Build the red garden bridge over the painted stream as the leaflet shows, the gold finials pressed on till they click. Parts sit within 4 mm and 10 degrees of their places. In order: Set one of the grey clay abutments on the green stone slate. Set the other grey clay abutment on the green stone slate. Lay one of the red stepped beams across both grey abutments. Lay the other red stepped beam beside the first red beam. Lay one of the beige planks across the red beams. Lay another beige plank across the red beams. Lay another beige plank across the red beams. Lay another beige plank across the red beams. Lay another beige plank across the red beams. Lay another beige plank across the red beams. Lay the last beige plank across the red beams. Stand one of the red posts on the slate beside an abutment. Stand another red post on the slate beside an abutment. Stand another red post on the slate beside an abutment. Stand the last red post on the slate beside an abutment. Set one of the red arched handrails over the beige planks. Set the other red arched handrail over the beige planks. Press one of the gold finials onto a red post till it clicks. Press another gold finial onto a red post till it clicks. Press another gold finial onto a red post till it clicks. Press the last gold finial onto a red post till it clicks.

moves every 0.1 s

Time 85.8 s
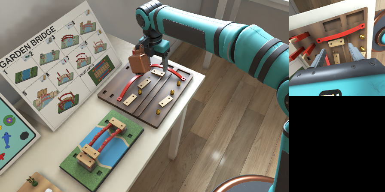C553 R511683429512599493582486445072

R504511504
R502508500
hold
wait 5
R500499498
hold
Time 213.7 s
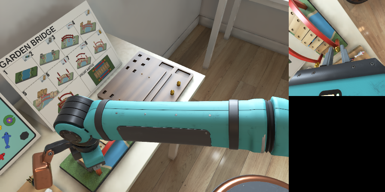C553 R463673320499600500545500411023

R512474513
R522471526
R534475541
R541483550
R544490555
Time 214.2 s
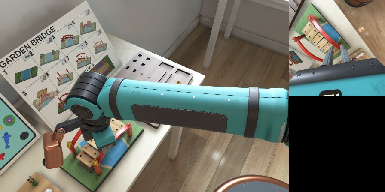C553 R471664331499600500545500411023

R545494557501500500506
R545496557
R546497557
R546498557
R546499557
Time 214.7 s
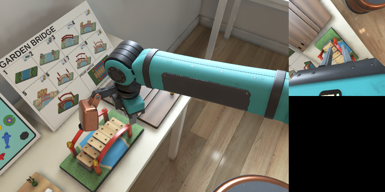C553 R489662355499600500545501411029

R546500557
R546501557
R546503557
R545506557
R545511556501501499500
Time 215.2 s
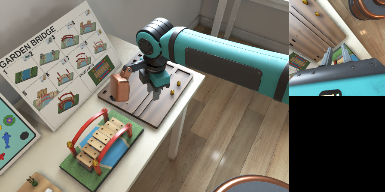C553 R507663378499600500545501411029

R543516554
R539522548
R534526542
R527531533
R520533524
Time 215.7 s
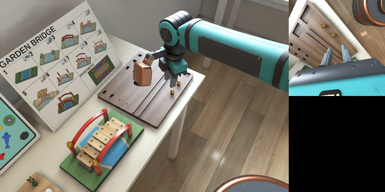C553 R522672398499600500544501410029

R513532515
R507528508
R504521503
R502515501
R501508499
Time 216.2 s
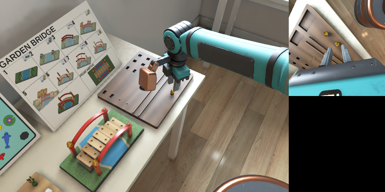C553 R525684402500600501544501410029

R500505499
hold
R500500499
hold
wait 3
R500498498
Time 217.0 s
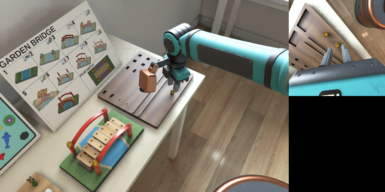C553 R525685402500600501544501410029

hold
hold
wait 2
R501503498
R501507498
R501513498
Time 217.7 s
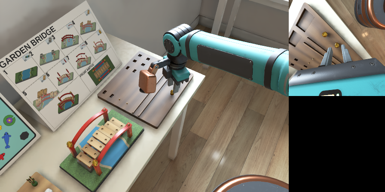C553 R525686402500600501544501410029

R500517499
R500517499
R501513498
R501507499
hold
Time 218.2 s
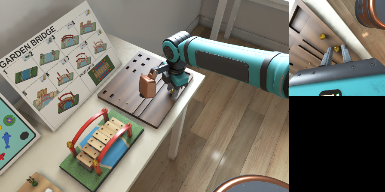C553 R525692402500600501544501410029

hold
R500499499500500500471
hold
hold
hold
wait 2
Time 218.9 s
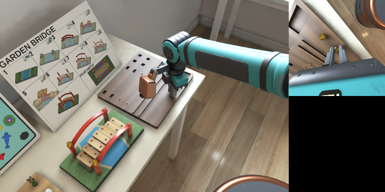C553 R525693402500600501544501410014

R501491499
R499482498
R494467495
R485455490
R472451483
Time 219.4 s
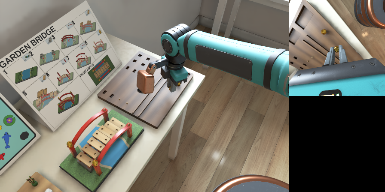C553 R523682400500600501544501410014

R460454477
R450464472
R444472470
R441479468
R440483467499500501500
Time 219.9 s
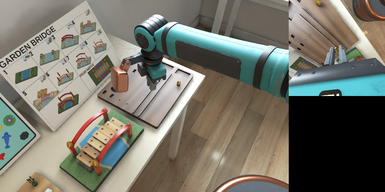C553 R502669389500600501544501410014

R439486466
R440488466
R442490467
R445492469
R450495473
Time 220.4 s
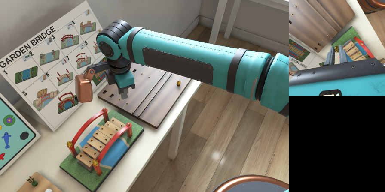C553 R478665376500600501544501410014

R456497475
R463501479
R470504483
R480509489
R490511494
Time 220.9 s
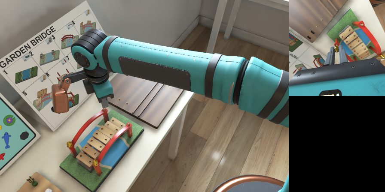C553 R464667368500600500544500410014

R497509497
hold
R500502499
hold
hold
hold
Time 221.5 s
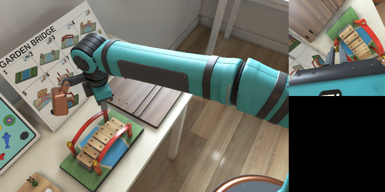C553 R464669368499600500544501410014

R501502500
R501504500
R501507500
R501508500
R501508500
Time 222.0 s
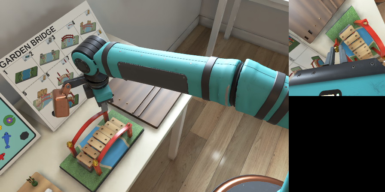C553 R464672368499600500544500410014

R501508500
R500508499
R501509499
R501508499
R501510499
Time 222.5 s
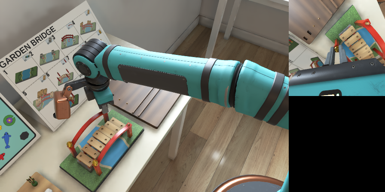C553 R464674368499600500544501410014

hold
hold
hold
hold
R501502500
R501497500
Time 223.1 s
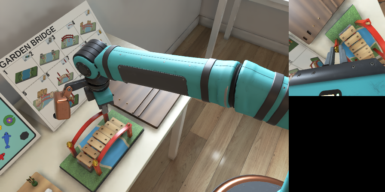C553 R464674368499600500544501410014

R501495500
R501494499
hold
hold
hold
